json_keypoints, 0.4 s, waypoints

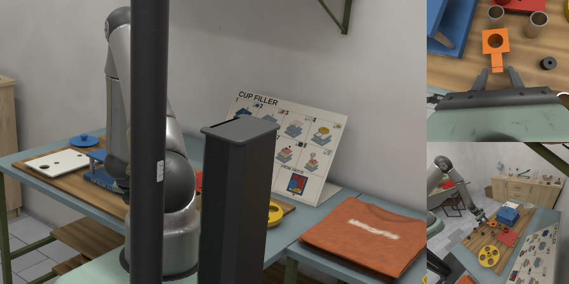R 415 -325 843, 16 -59 -79, -96 -27 0, 46. Base. Camera -619 697 1590, 58 -74 -35, -77 -63 5
{"arm": {"points": [395.6, -253.3, 937.8, 447.1, -315.9, 843.3, 383.7, -333.6, 843.4]}, "base": [0.0, 0.0, 0.000]}

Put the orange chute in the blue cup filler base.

{"arm": {"points": [395.9, -254.6, 933.9, 447.6, -318.2, 840.2, 384.1, -335.6, 840.2]}}
